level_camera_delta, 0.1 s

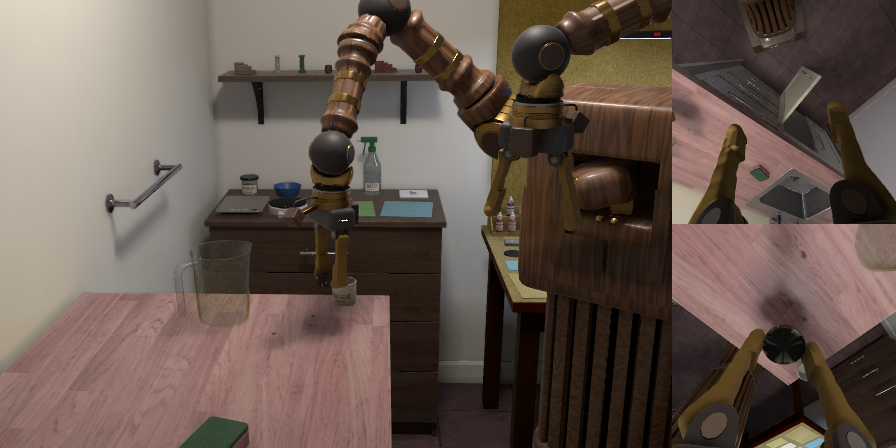R -15 457 1219, -2 100 -2, -46 1 89, 48. L 259 285 978, 1 100 0, 78 0 -63, 100. Camera 546, 0 29 96, 100 1 0

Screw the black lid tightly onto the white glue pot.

R530499563501487500490 L500500500500500500500
